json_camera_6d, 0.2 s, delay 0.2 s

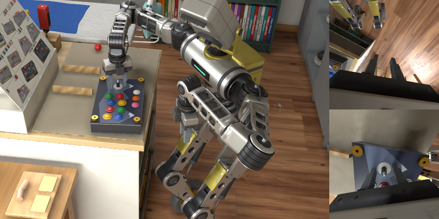R -191 -104 1858, -4 76 65, 93 -21 30, 45. L 69 86 1528, -4 76 65, 22 64 -74, 34. Base. Camera 2071, 4 -76 -65
{"right": {"position": [-0.191, -0.104, 1.858], "rotation": [-0.368, -0.616, 0.697, 0.929, -0.212, 0.303], "gripper": 0.045}, "left": {"position": [0.069, 0.086, 1.528], "rotation": [0.974, -0.118, 0.194, 0.224, 0.640, -0.735], "gripper": 0.034}, "base": [0.000, 0.000, 0.000]}

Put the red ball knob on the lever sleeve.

{"right": {"position": [-0.192, -0.117, 1.852], "rotation": [-0.388, -0.611, 0.690, 0.921, -0.226, 0.317], "gripper": 0.045}, "left": {"position": [0.069, 0.086, 1.528], "rotation": [0.974, -0.118, 0.194, 0.224, 0.640, -0.735], "gripper": 0.034}, "base": [0.000, 0.000, 0.000]}
